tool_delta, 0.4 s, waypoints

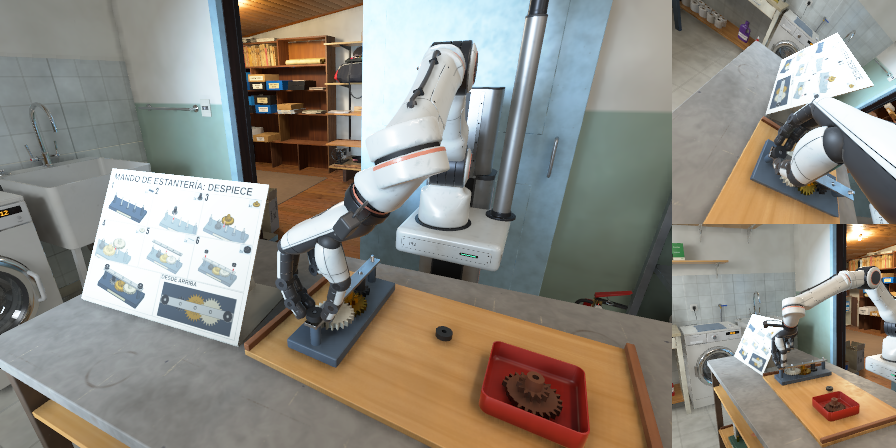R -38 341 464, 1 100 -1, -83 1 55, 22, tips 18 46 175, 35 88 177, 9 89 177, -14 59 81, -31 59 73. Base. Camera 1306, -1 38 92, 100 2 0

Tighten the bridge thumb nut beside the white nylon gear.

R499500499500499479511t501493501i500506501m500505500r500498503l501499503 B500500500
